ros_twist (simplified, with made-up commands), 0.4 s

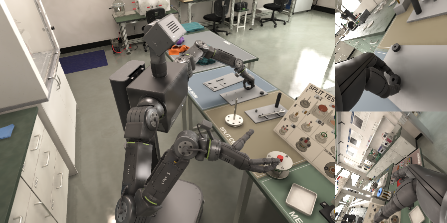R 476 -271 409, 69 73 4, 71 -65 -27, 81, tips 13 -10 103, 18 89 104, 3 90 105, -11 90 102, -24 88 86. L 380 673 24, 0 0 -100, -99 -17 0, 11, tips 13 -23 104, 13 -56 105, 5 -36 54, -8 -33 49, -18 -33 45. Base. Camera 434 -729 852, -36 72 -60, 92 39 -8

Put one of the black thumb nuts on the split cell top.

right_twist: {linear: {x: 0.000, y: 0.000, z: 0.000}, angular: {x: 0.00, y: 0.00, z: 0.00}}
right_gripper: {position: 0.081}
right_thumb: {thumb_x: 0.000, thumb_y: 0.000, thumb_z: 0.000}
right_index: {index_x: 0.000, index_y: 0.000, index_z: 0.000}
right_middle: {middle_x: 0.000, middle_y: 0.000, middle_z: 0.000}
right_ring: {ring_x: 0.000, ring_y: 0.000, ring_z: 0.000}
right_little: {little_x: 0.000, little_y: 0.000, little_z: 0.000}
left_twist: {linear: {x: 0.000, y: -0.005, z: 0.000}, angular: {x: 0.00, y: 0.00, z: 0.00}}
left_gripper: {position: 0.000}
left_thumb: {thumb_x: 0.000, thumb_y: 0.000, thumb_z: 0.000}
left_index: {index_x: 0.000, index_y: 0.000, index_z: 0.000}
left_middle: {middle_x: 0.000, middle_y: -0.003, middle_z: -0.001}
left_ring: {ring_x: 0.000, ring_y: -0.002, ring_z: -0.002}
left_little: {little_x: 0.000, little_y: -0.003, little_z: -0.001}
cmd_vel: {linear: {x: 0.000, y: 0.000}, angular: {z: 0.000}}
